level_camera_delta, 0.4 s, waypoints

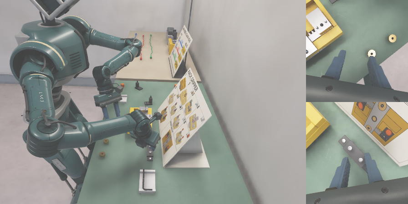R 15 654 704, 21 90 38, 86 1 -51, 30. L -152 599 814, 24 92 -30, -75 -3 -66, 44. Base. Camera 705, 2 53 85, 100 -5 0

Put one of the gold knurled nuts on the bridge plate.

R500500500 L467560472492547489500
